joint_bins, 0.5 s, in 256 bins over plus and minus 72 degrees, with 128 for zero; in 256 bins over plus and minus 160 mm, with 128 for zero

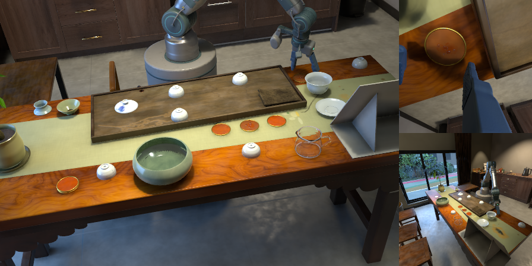R joints -35 35 102 16 52 -97, 421 343 19, -24 10 -97, -84 -52 15, 84. Torso joints 47. Base. Camera 1690 -800 977, -70 36 -61, 50 86 -6

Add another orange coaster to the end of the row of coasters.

128 133 129 129 123 126 239 128 128 128 128
